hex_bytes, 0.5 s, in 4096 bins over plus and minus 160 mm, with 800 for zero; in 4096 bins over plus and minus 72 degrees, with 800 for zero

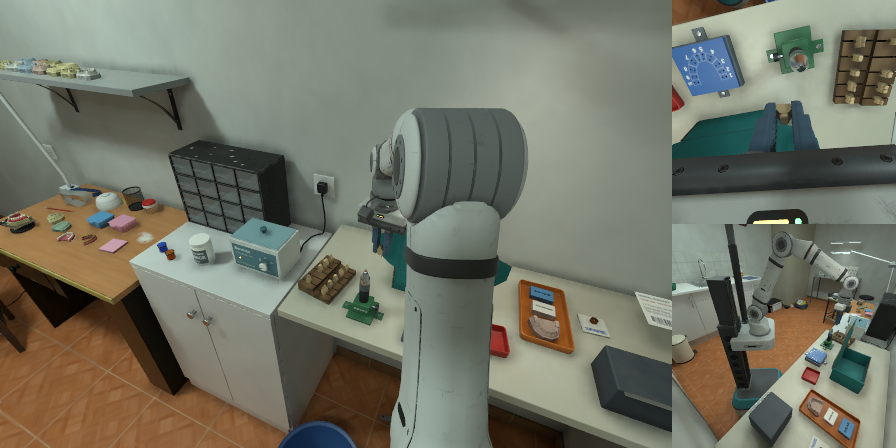R 109 483 604, 0 100 0, -86 0 50, 14. Base. Camera 692, 0 56 83, 100 0 0

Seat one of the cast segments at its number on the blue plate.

7C7162A108007FF7B3E98800800800
